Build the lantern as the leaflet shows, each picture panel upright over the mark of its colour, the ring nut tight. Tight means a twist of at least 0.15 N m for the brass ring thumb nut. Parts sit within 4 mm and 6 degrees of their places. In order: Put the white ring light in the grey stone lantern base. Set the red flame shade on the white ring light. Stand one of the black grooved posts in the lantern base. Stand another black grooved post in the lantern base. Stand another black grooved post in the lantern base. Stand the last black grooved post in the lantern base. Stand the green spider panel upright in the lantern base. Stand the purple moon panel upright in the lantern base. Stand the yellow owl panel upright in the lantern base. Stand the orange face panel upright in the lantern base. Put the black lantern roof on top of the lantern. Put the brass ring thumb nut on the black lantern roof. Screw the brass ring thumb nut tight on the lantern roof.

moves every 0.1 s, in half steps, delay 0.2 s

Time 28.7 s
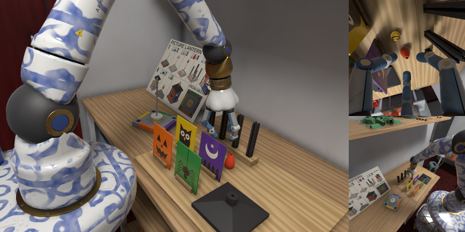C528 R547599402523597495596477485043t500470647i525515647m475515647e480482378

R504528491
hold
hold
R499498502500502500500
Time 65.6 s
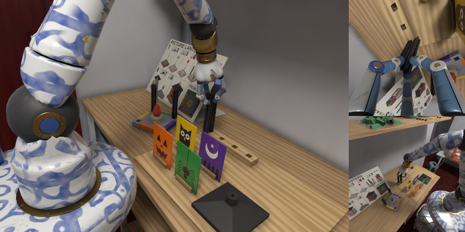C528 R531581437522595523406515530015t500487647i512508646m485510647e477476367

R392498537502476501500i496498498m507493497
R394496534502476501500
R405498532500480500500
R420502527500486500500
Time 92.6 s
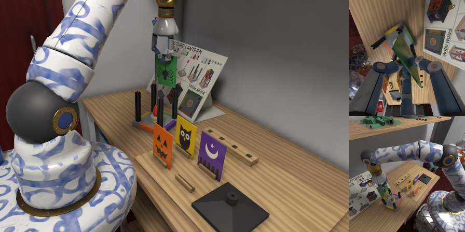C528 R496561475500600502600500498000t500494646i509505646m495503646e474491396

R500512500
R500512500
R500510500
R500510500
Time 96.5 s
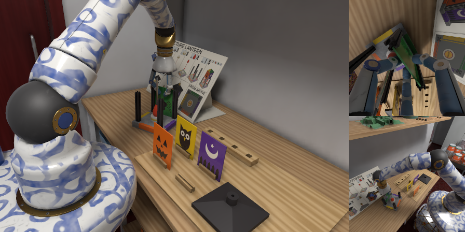C528 R496593475500600503600500498022t500482646i518510647m485509646e477498401

R501452498502502501500t500499500
R504430491504506498500m499501501
R508420481508514496500
R513424467513522495500
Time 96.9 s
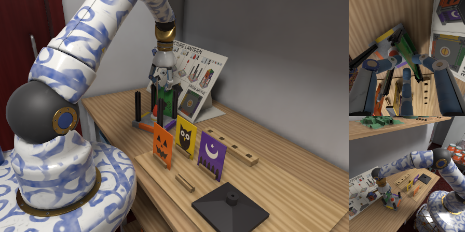C528 R496582474502600505600499495023t500480646i517510647m483510646e476494398

R519436455518528495500
R523448443519532496500
R527458436518534495500
R530468428516534494500
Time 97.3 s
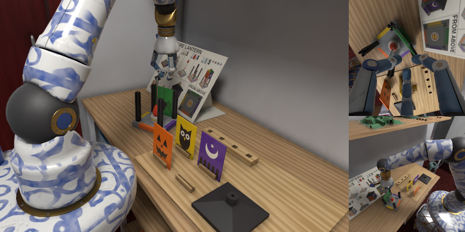C528 R500570467506598516597498477024t500480646i517510647m482510647e471481384

R532478425515534496500
R536484420514536497500
R537490419511536498500
R538496417508538498500
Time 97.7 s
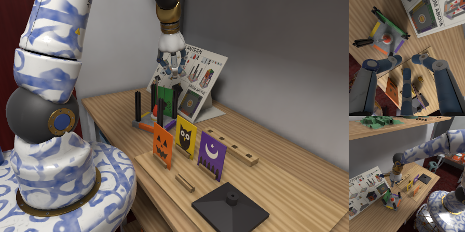C528 R507565451514596525588499453024t500480646i517510647m482510647e464473368

R536502416504538501500
R538506417501538503500
R538508417497538505500
R540510418495538507500
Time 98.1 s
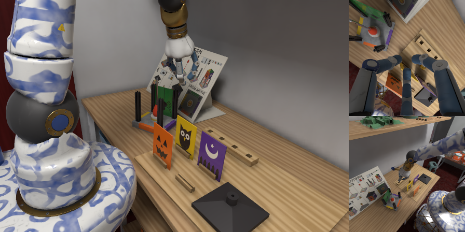C528 R516565432522595524570502429024t500480646i517510647m482510647e459469359

R537512421492538509500
R535514425490536510500
R536516427488536511500
R534516429486534513500
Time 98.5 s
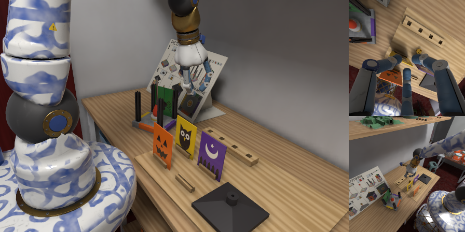C528 R523567417521597515551503414024t500480646i517510647m482510647e459469356

R534518433485534514500
R534522433486534517500
R530530438486532517500
R530542443487530515500
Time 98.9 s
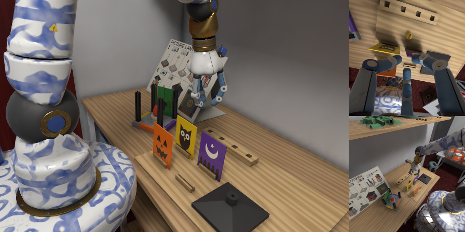C528 R530571402512599502529499404024t500480646i517510647m482510647e465470358

R523552453489524512500
R514554469493514507500
R506544485495506504500
R503522495
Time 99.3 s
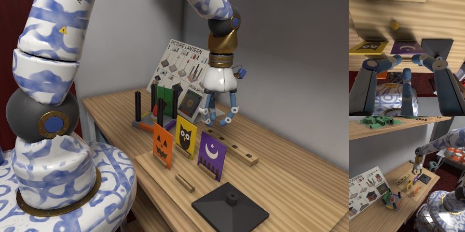C528 R534582392503600494512493401024t500480646i517510647m482510647e474474363

R501506498
hold
hold
R499514502
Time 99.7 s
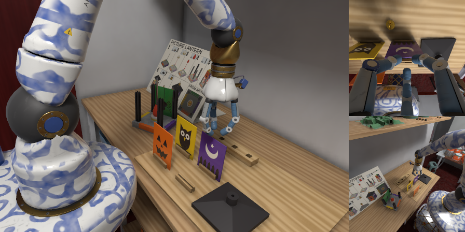C528 R534584391502600492512492401024t500480646i517510647m482510647e475475364

R499530502
R500542500
R500540500t500502500i497498499m503498499
R500532500t500504500i495497499m505497499
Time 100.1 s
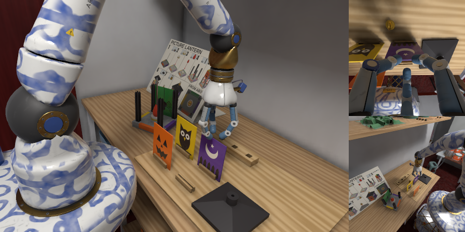C528 R534590391502600492512492401024t500480646i517510647m482510647e478476366

R500520500t500504500i495497500m505497500
R500510500t500504500i496498500m504498500
R498504499t500504500i496498500m504498500
Rt500504500i495497500m504497500
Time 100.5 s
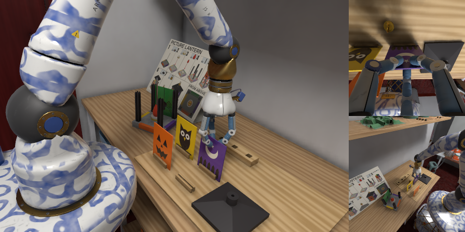C528 R534595391502600492512492401012t500485646i512507647m488507647e480478368

Rt500504500m504497500
Rt500504500i495497500m504497500
Rt500505500i499500499m500500499
Rt500505500m500500499
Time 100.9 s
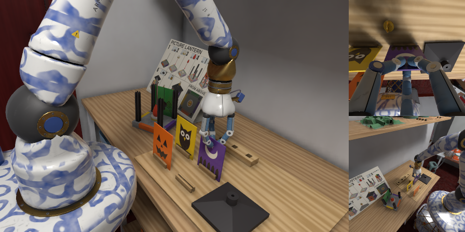C528 R534595391502600492512492401005t500489647i509504647m490506647e480478367

Rt500506500
Rt500504498i493496497m508495497
Rt500509494i485491492m517490491
Rt500514490i478487485m523486484
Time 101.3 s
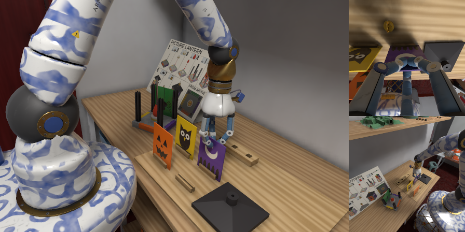C528 R534595391502600492512492401003t500493647i508505646m489507647e480478367

Rt500516490m523487484
Rt500516490i479489485
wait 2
R502478501
R501454503
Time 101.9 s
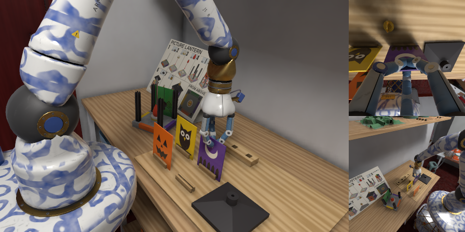C528 R534595391502600492512492401000t500493646i505502646m491505647e480478368

R494432505502490501500
R487426508502476501500
R481430514502466501500
R479438517501462503500
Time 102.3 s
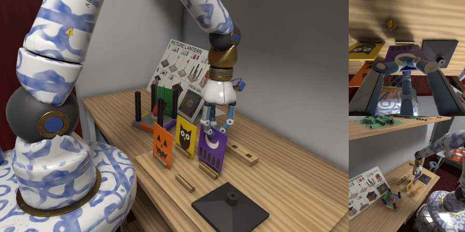C528 R533583392503600494520493402000t500493646i506502646m491505647e474474363

R476444520502460504500
R472448522502460504500
R470450526501460503500
R471454528502460501500
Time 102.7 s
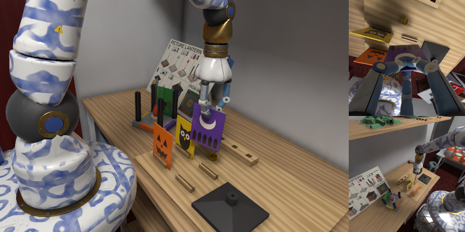C528 R528571397503600496546495411000t500493646i506502646m491505647e467471358

R470456533503460502500
R469456534502460504500
R468460539501460503500
R469464542502460501500
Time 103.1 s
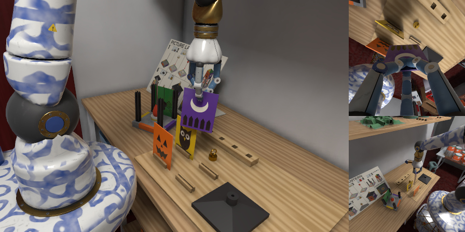C528 R521560404503600498572496431000t500493646i506502646m491505647e462469356

R468466543502460501500
R469468544502460501500
R470472547502462501500
R470476550503460499500
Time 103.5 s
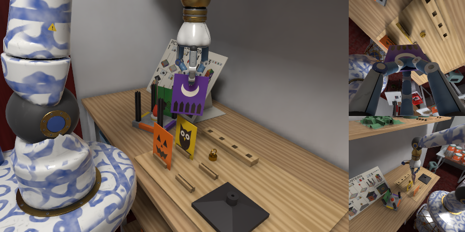C528 R515554412503600499587497451000t500493646i506502646m491505647e460469355

R472480551503460499500
R474482552503460499500
R476484556502460501500
R477488557503460499500
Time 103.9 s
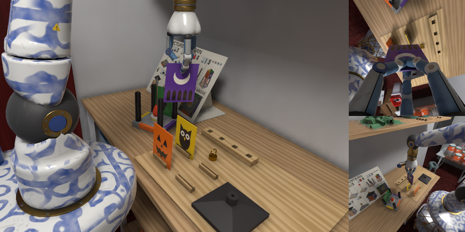C528 R509549423504600501598497478000t500493646i506502646m491505647e460469358

R478494560503460499500
R479496558503460499500
R481498560503460499500
R485502560504460498500
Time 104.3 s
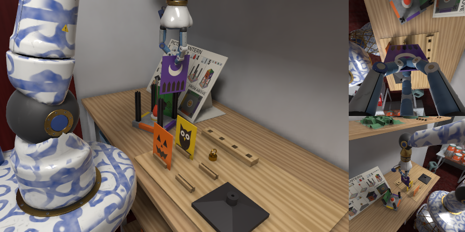C528 R504548435503600503600497507000t500493646i506502646m491505647e462471363

R487506561502460497500
R490512561502462497500
R491520562501466498500e529522539
R494528561503472499500
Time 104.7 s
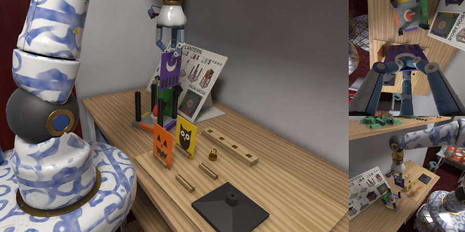C528 R501549448504600505593495535000t500493646i506502646m491505647e466474371

R498534545503484499500
R497534525503492499500
R499524509501498498500
hold
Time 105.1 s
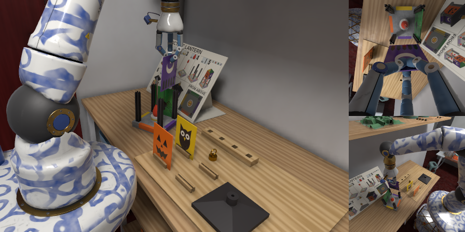C528 R501555458503600507588494548000t500493646i506502646m491505647e471478378

hold
hold
hold
hold
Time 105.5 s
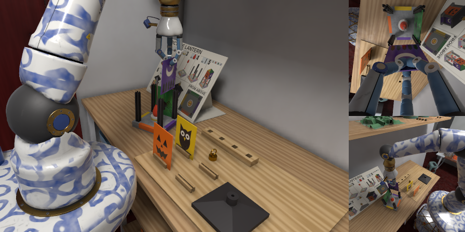C528 R501557458504600507588493548000t500493646i506502646m491505647e471479379

R499504502501502498500
R498508503501502496500
R498510503499502494500
R498510503497504493500
R499510502
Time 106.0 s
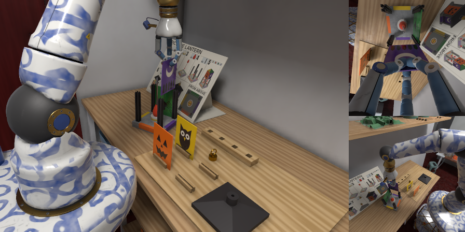C528 R500558459506600507588491547000t500493646i506502646m491505647e470479379

R497512501
R501512498
R501510498
R500510500
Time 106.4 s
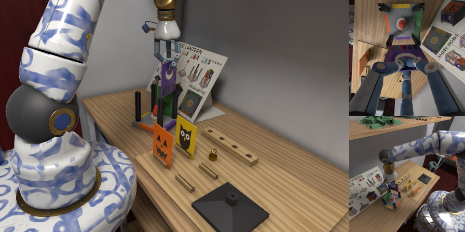C528 R500561459508599506588490546000t500493646i506502646m491505647e470479380

R500512500
R500512500
R500510500
R498506499
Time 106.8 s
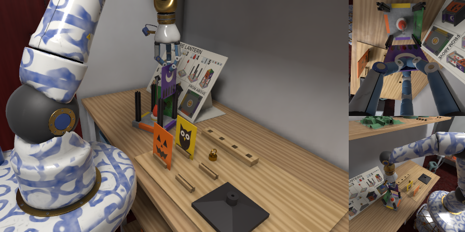C528 R500563459508599506588490546000t500493646i506502646m491505647e470479381

hold
hold
hold
R502518501
R502536501
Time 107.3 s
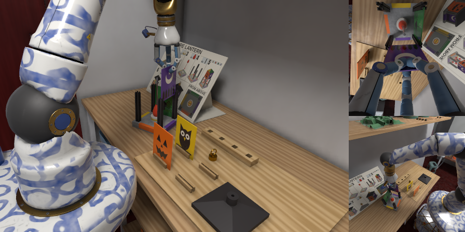C528 R500564459508599506588490546000t500493646i506502646m491505647e470480381

R500550500
R498552499
R500554500
R501556498
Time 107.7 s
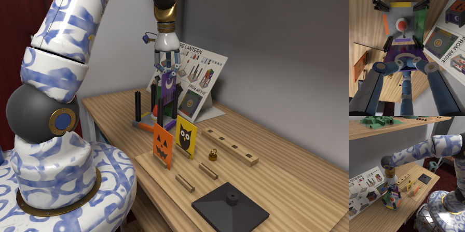C528 R500572459508600505588490546000t500493646i506502646m491505647e472481383

R501554498
R500554500
R500544500
R500534500
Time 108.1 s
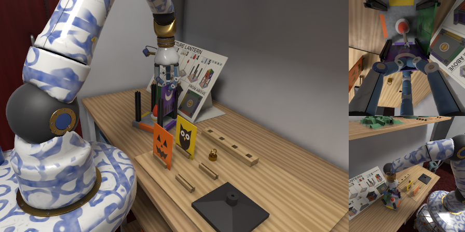C528 R500585459508600505588490546000t500493646i506502646m491505647e474484387

R500524500
R500516500
R500510500
hold
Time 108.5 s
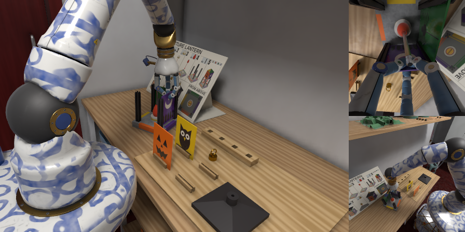C528 R500590459508600506588490546000t500493646i506502646m491505647e475486389

hold
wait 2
R498498499t500508495i489494493m512493493
R498496499t500499500i499500500m501500500
Ri501501500m499500500
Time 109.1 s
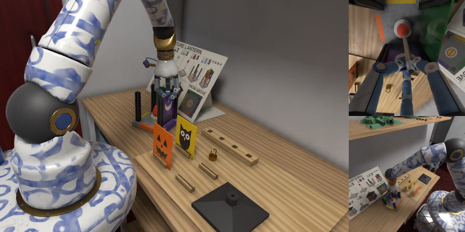C528 R500591459508599506588490546000t500493646i506502646m491505647e475486389

Rt500499500i501501500m499501500
Rt500499499i501501499m499501499
Rt500498499i502502499m499501499
Rt500492500i508505500m493504499
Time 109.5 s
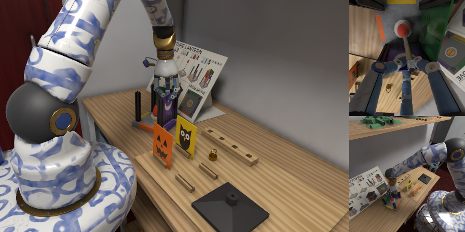C528 R500591459508599506588490546005t500490646i508503646m489506647e475486389

Rt500491501i508506501
Rm496503500
Rt500497500m499501500
R500496500t500498500i502501500
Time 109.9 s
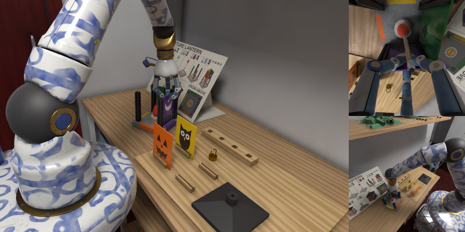C528 R500591459508599506588490546019t500483647i514508646m483509646e475486389

R500482500i502501500
R501466498
R504456491500498500500
R509454480
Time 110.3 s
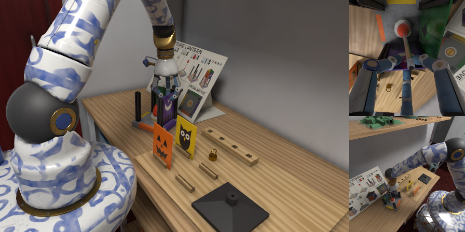C528 R500588459508599506588490546023t500480647i517510646m483510646e474485387

R519456455498494503500
R527458429495492507500
R533468413495492507500
R537478404493490507500
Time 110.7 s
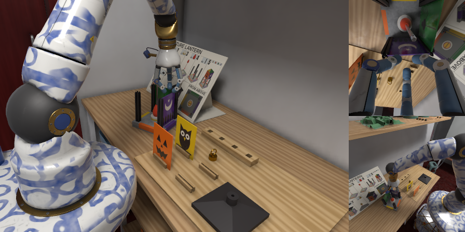C528 R503579452507600505587491548024t500480647i517510647m483510646e473480379

R538494402493490507500
R540508404494490508500
R537524409494490508500
R535534415494490505500
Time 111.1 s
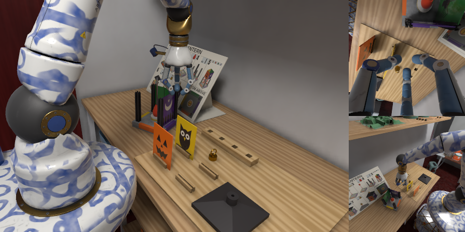C528 R510576433502600502584497555024t500480647i517510647m483510646e473475368

R526536435495494504500
R515530457
R506516480
hold
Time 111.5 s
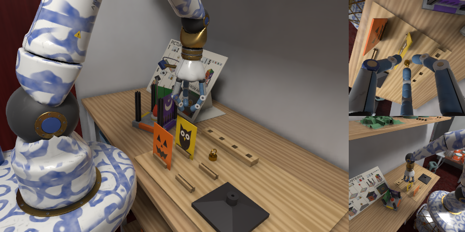C528 R516582417498600499581502559024t500480647i517510647m483510646e475475364

hold
R500500500
R500504500
R499516502499498502500
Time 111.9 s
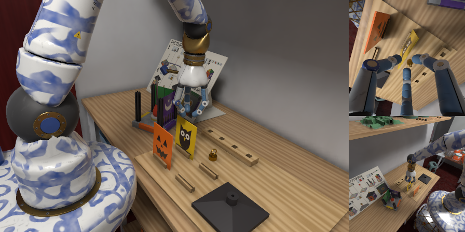C528 R517584415498600499581502559024t500480647i517510647m483510646e475475364

R499532502
R499540502
R499542502t500503500i498499500m502499500
R497532501t500505500i496498500m504498500
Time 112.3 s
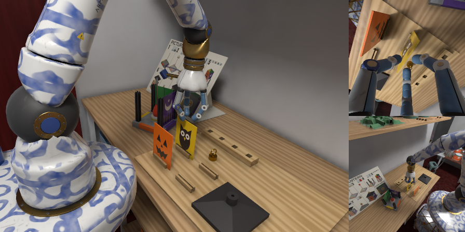C528 R517590416497600498580503560024t500480647i517510647m483510646e478477367

R498522499t500505500
R500510500t500505500i496497500m504498500
R500504500t500505500i496497500m504498500
Rt500505500i496497500m504498500
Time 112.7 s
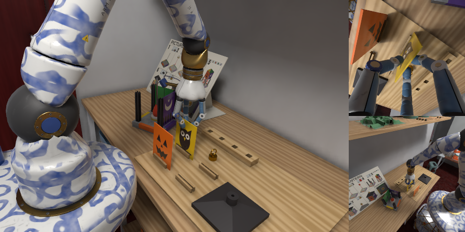C528 R517595416497600498580503560015t500485647i514508647m487508646e481478369

Rt500505500i495498500m504497500
Ri495497500m504497500
Rt500500499i500500499m505497500
Rm505496499
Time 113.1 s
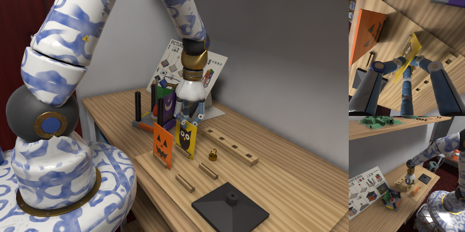C528 R517595416498600498580503560006t500490648i510506648m490506647e480478369

Rt500503499i497498499m502498499
Rt500511496i489493495m508495495
Rt500517492i482489489m515490489
R500496500t500520489i479487485m520487484
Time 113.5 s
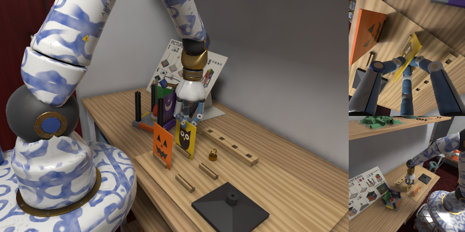C528 R517595416498600498580503560002t500490647i507505646m493505647e480478369

R500478500
R502456501500502500500i482487486m519486485
R497430508500510500500i482486486
R493410514498520499500
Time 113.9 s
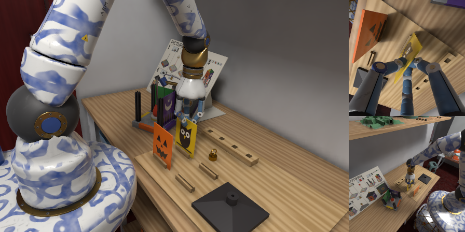C528 R517590416498600499580503559000t500492647i506505646m494505646e478477367

R483404525498528499500
R476404535500536500500
R471410546500538500500
R466416552498540499500
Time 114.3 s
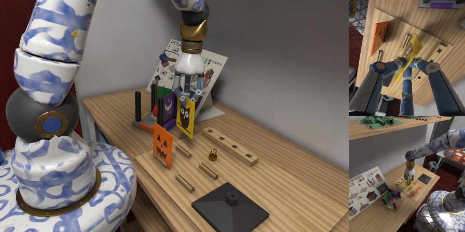C528 R514571421498600499590502543000t500492647i506505646m494505646e470473363

R461422556498540499500
R458424561500540500500i483485486m518485485
R454432566500538500500
R454440570500538500500
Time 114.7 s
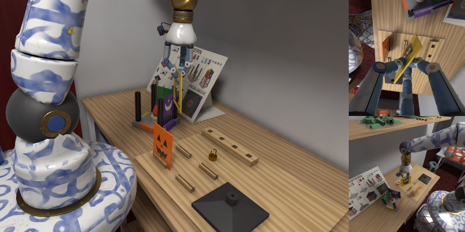C528 R506554432499600499599501516000t500491647i506505646m494505646e466472365

R450446575501540498500
R447454577501540498500
R444466581500540500500
R445480583500538500500
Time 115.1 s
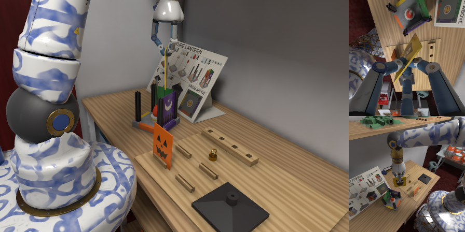C528 R495543447500600500599500488000t500491647i506505646m494504646e465474372

R445498583501538498500i483485486m517485486
R444518581503538499500
R452550569503534499500e501530552
R465572551503530499500e502526540
